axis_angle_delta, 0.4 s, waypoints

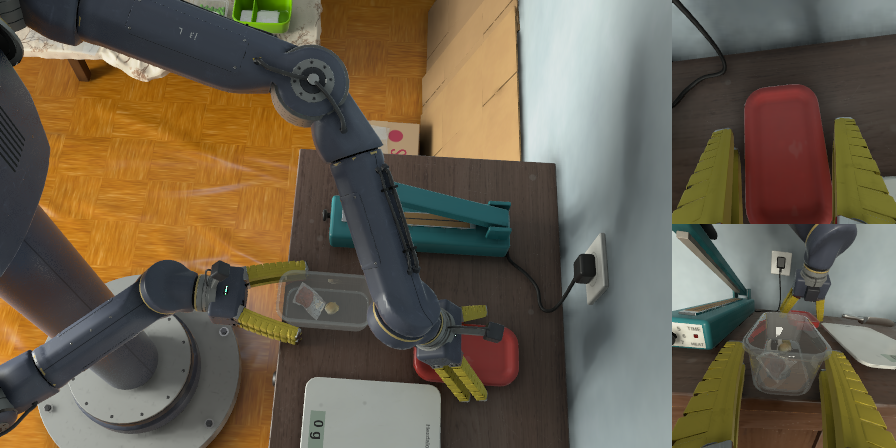R 485 14 824, 100 9 -3, 9 -100 0, 92. L 783 -20 819, 55 6 -83, 11 -99 0, 109. Camera 635 -386 2081, -9 40 -91, 98 19 -1

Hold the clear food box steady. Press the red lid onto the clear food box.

right position: 0.0 0.0 0.0; rotation: -0.24 0.43 0.87 0.7; gripper: 7.2
left position: 0.0 0.0 0.0; rotation: -0.58 -0.62 -0.53 0.4; gripper: 9.1
